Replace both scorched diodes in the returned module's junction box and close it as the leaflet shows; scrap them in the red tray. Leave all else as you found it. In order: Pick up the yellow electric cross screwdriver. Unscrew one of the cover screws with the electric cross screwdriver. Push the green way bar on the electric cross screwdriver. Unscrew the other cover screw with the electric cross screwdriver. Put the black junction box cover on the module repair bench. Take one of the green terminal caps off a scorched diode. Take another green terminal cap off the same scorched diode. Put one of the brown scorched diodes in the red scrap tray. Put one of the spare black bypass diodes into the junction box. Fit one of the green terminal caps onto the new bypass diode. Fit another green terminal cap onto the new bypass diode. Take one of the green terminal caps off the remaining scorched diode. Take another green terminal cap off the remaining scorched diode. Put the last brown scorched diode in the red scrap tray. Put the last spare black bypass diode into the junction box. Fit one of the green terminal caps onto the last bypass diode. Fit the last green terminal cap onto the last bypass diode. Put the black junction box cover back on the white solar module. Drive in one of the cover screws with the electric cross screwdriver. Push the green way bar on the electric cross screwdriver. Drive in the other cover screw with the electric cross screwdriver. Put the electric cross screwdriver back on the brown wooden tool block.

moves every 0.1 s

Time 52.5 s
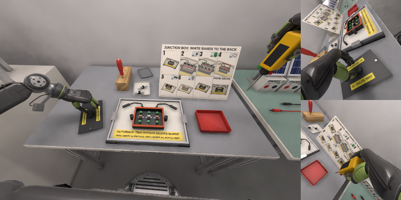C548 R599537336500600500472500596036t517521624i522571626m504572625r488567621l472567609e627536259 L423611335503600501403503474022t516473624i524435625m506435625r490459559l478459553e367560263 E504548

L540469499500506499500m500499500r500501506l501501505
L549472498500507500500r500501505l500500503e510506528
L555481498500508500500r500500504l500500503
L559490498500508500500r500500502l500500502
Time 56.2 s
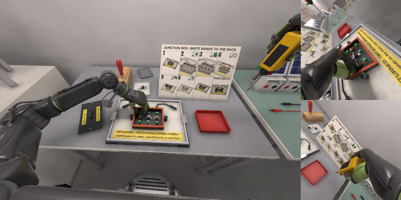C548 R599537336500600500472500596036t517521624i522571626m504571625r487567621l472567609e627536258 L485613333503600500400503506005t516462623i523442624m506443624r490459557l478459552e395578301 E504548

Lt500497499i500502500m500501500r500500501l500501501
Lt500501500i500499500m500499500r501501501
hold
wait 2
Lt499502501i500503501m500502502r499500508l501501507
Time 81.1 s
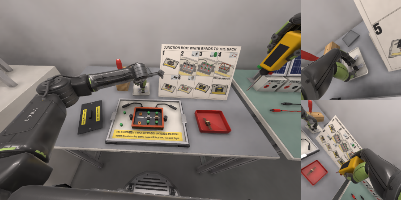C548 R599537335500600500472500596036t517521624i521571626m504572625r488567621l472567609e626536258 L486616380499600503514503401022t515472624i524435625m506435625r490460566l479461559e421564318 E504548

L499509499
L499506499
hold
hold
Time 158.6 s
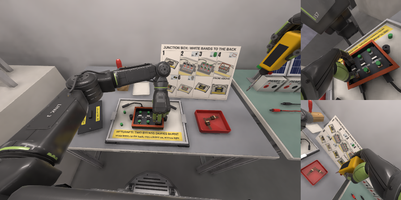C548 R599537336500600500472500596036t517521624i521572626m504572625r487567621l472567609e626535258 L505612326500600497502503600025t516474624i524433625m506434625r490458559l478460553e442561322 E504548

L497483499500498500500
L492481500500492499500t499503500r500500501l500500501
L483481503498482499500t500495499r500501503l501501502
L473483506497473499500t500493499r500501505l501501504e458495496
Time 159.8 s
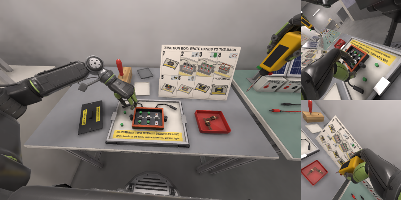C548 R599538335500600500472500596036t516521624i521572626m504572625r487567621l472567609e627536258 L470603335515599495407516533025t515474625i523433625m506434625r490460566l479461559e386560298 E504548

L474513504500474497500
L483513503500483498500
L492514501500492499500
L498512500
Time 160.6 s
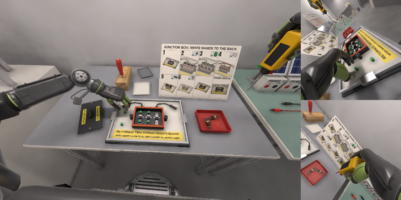C548 R599536336500600499472500596036t516521624i521572626m503572625r487567621l472567609e626535258 L463609336519598499402519505025t515474625i523433625m506434625r490460566l479461559e378561288 E504548

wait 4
L500499499
hold
hold
hold
L500500499
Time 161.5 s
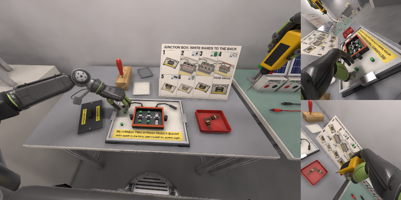C548 R599536336500600500472500596036t516521624i521572626m503572625r487567621l472567609e626535258 L463609336519598499402519505025t515474625i523433625m506434625r490460566l479461559e378561288 E504548

hold
hold
hold
L499505498t500496499i500501500m500501500
L500510498t501492498i500503499m500503499r500500498l500500499
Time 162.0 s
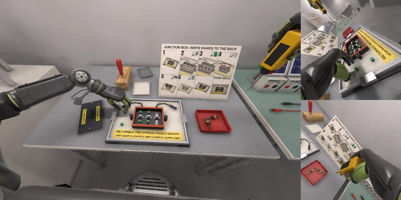C548 R599536336500600500472500596036t516521624i521572626m503572625r487567621l472567609e626535258 L463610336519598499402519505024t515473625i523433625m506434625r490460566l479461559e378561288 E504548

L500511498t500497500i500501500m500501500r499500500l500500501
L499509499t500495499i500502499m500502499r500500499l500500499
L499507499t500495499i500502500m500502499r500500497l501500497
L499505499t500501500i500499500m500500501r500500501l501500500
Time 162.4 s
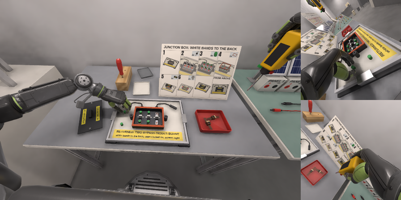C548 R599536336500600500472500596036t516521624i521572626m503572625r487567621l472567609e626535258 L463615336519598499402519505015t515466623i523436624m506436624r490460564l479461558e379563288 E504548

Lt500498500i500501500m500501500r500499500l501500500
Lt500503501i500499501m500499501r500500502l500500502
Lt500498500i500502500m500501499r500500499l500500499
Lt500506501i500500501m500500501r500500501l500500501
Lt500500501i500505500m500504500r500500501
Lt500499501
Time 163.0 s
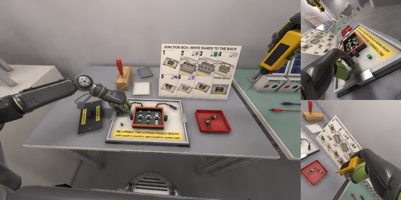C548 R599536336500600500472500596036t516521624i521572626m503572625r487567621l472567609e626535258 L463615336519598499402519505014t515466623i524437626m506437625r490460565l479461559e379563288 E504548

Li500506500m500505500
Lt500497500i500505500m500504500
Lt500496500i500505500m500504500
Lt499500500i500502500m500501500
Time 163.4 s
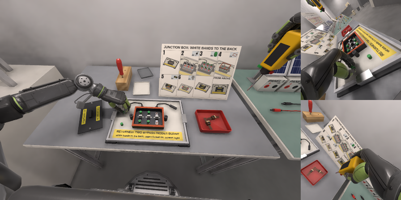C548 R599536336500600500472500596036t516521624i521572626m503572625r487567621l472567609e626535258 L463615336519598499402519505007t515464624i524443626m506442625r490460566l479461559e379563288 E504548

Rt502534489m501488496 Lt500494498i499503499m500503499r500500499l500500499
L500501499t501487495i499506497m500505497r500500497l500500497
Lt502483494i498508497m500507496
Lr500500497
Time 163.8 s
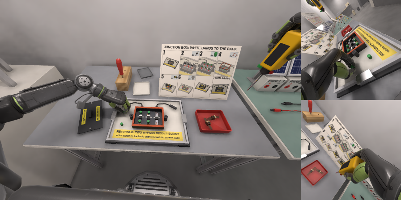C548 R599536336500600500472500596036t516521624i521572626m504572625r487567621l472567609e626535258 L463615336519598499402519505004t516462624i524444625m507443625r490460563l479461557e379563288 E504548

Li498508497m499508497r500500497l501499498
Li498509497l501499498
Lr500500497l501499498
L499499499l500500498
L499494499r500499497l500500498
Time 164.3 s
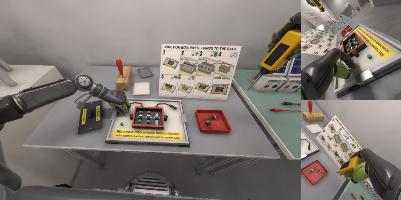C548 R599536336500600500472500596036t516521624i521572626m504572625r487567621l472567609e626535258 L463615336519598499402519505004t515462624i523444626m506443625r490460560l479460554e379563288 E504548

L500489499
L500484499r500499498l500499498
L500481499
L502481499
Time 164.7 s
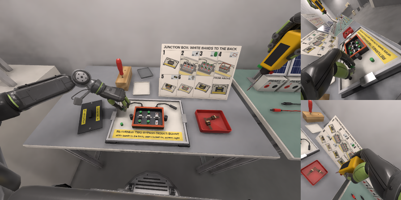C548 R599536336500600500472500596036t516521624i521572626m504572625r487567621l472567609e626535258 L463609336519598499402519505004t516462624i523444626m506444625r490459557l478459552e378561288 E504548

L508484498t501485495r499499499l500499499
L522490497e509493513
L536496496500500501500e516496521
L549498495e524500528
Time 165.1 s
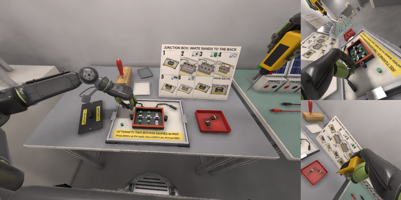C548 R599537336500600500472500596036t516521624i521572626m504572625r487567621l472567609e627535258 L475606335518598499402518505004t515462624i523444626m506443625r490458556l478458551e382560293 E504548

L557499493e530498532
L559498493501500501500e536496534
L555499493e537496531
L544501493
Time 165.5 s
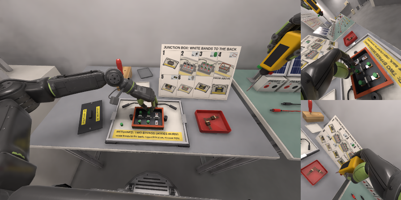C548 R599537336500600500472500596036t516521624i521572626m504572625r487567621l472567609e626535258 L499606332516599499401516506004t515462624i523444626m506443625r490458556l478458551e396558307 E504548

L530503495
L515506497
L505509499
L500506499500500500500
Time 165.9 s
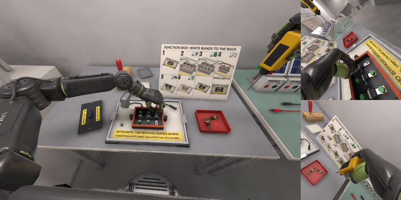C548 R599537335500600500472500596036t516521624i521572626m504572625r487567621l472567609e626535258 L505609331516599499401516505004t515462624i523444626m506443625r490458556l478458551e403559311 E504548

hold
hold
hold
hold
hold
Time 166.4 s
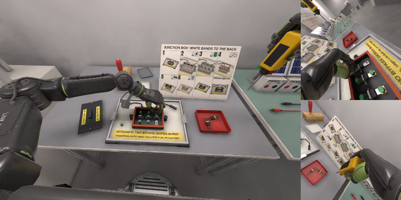C548 R599537335500600500472500596036t516521624i521572626m504572625r487567621l472567609e626535258 L505610331516599499401516506004t515462624i523444626m506443625r490458556l478458551e403560311 E504548

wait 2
L498500500
L498501500
L499501500
L499502500
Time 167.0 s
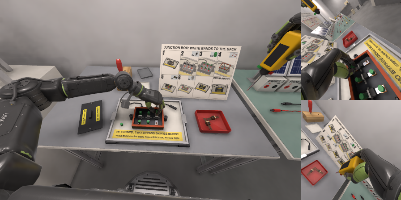C548 R599537336500600500472500596036t516521624i521572626m504572625r487567621l472567609e626535258 L505610332516599499401516505004t515462624i523444626m506443625r490458556l478458551e403560311 E504548

L499502499
L499502499
L499501499
L499501499
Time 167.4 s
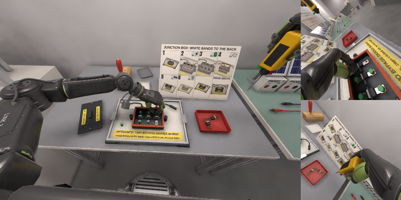C548 R599537336500600500472500596036t516521624i521572626m504572625r487567621l472567609e626535258 L505611332516599499401516506004t515462624i523444626m506443625r490458556l478458551e403561311 E504548

hold
hold
Lt500485494r500499499
hold
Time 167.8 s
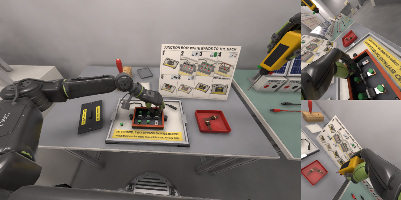C548 R599537336500600500472500596036t516521624i521572626m504572625r487567621l472567609e626535258 L505612332516599499401516506004t515462624i523444626m506443625r490458556l478458551e403561311 E504548

hold
Lt500493497i499504498m500504498
Lt501500500i500499500m500501500r500501500
Lt501502500i500498500m500498500
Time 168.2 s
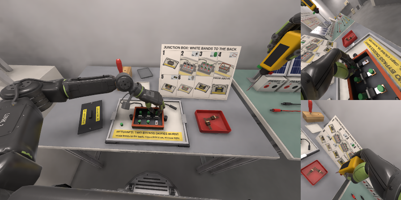C548 R599537336500600500472500596036t516521624i521572626m504572625r487567621l472567609e626535258 L505612332516599499401516506005t515463624i523444625m506443625r490458556l478458551e403561311 E504548

Lt500504500i500496500m500496500
Lt500503500
hold
Li500498500r500500503l500501503
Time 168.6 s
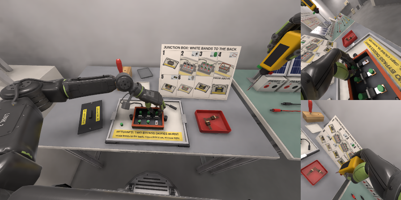C548 R599537336500600500472500596036t516521624i521572626m504572625r487567621l472567609e626535258 L505612332516599499401516506012t515467624i523440625m506439625r490458556l478458551e403561311 E504548

Lr500501503
Lt500501500r500501507l501502506
Lm501499500l500501503
L499498499r500500503l500500503
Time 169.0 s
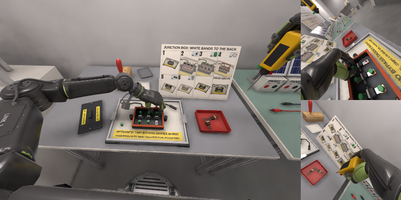C548 R599537336500600500472500596036t516521624i521572626m504572625r487567621l472567609e626535258 L505612332516599499401516506014t515468624i523439625m506439625r490460562l478460556e403561311 E504548

L499494499r500500502l500500502
L500490499500500501500r500500502
L501488499500500504500r500500502
L502490498501499507500r500500502l501500501
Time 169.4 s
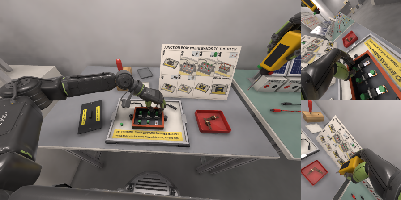C548 R599537336500600500472500596036t516521624i521572626m504572625r487567621l472567609e626535258 L505609332515599499401515506015t515468624i523439625m507438625r490460564l478460558e404559312 E504548

L503495499501499509500
L502499498500500508500
Ll500501501
hold
